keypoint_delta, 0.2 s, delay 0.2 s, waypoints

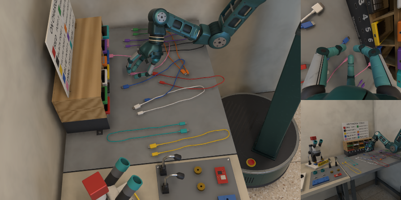R -131 986 937, -66 72 -20, -59 -34 73, 24, tips 0 -23 152, 14 8 153, -19 11 153. Base. Camera 1058, -5 78 62, 100 6 0

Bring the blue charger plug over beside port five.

R489513493504501497498498503t500500500i500500499m499501500 B500500500
